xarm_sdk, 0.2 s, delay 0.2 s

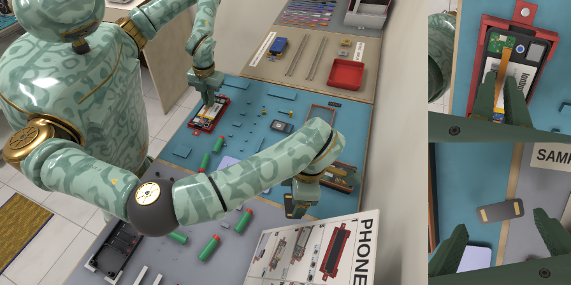R 661 -191 52, 0 1 -100, 7 -100 -1, 80. L 385 150 36, 1 -1 -100, 96 -28 1, 12. Base. Camera 560 -485 610, -17 61 -77, 98 16 -9
right.set_servo_cartesian([660.6, -191.4, 52.1, -179.3, 0.2, 3.9])
right.set_gripper_position(620)
left.set_servo_cartesian([385.4, 149.7, 36.4, 179.4, 0.2, 73.7])
left.set_gripper_position(93)
base.move(0.0, 0.0, 0.0)

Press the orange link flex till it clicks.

right.set_servo_cartesian([660.7, -191.5, 52.0, -179.2, 0.2, 3.9])
left.set_servo_cartesian([381.3, 135.1, 36.4, 179.6, -0.1, 73.4])
base.move(0.0, 0.1, 0.0)
